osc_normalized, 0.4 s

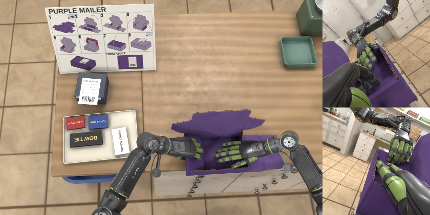R 441 -61 909, -24 39 -89, 11 92 37, 30, tips 56 104 74, 27 144 97, 4 154 102, -17 142 101, -40 123 85. L 471 131 959, -1 -26 -97, 4 96 -26, 38, tips 15 -23 123, 21 -76 125, 4 -77 125, -12 -74 122, -28 -77 109. Base. Camera 157 265 2286, 37 -3 -93, -7 -100 0

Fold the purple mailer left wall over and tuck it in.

[0.001, -0.002, -0.001, 0.000, 0.000, 0.000, 0.38, 0.000, 0.000, 0.000, 0.000, 0.000, 0.000, 0.000, 0.000, 0.000, 0.000, 0.000, 0.000, 0.000, 0.000, 0.000, 0.001, -0.016, -0.162, 0.336, -0.022, -0.002, 0.11, -0.002, 0.016, 0.004, 0.000, -0.007, 0.003, 0.000, -0.003, 0.007, 0.000, -0.008, -0.003, 0.000, -0.006, 0.000, 0.000, 0.000, 0.000]
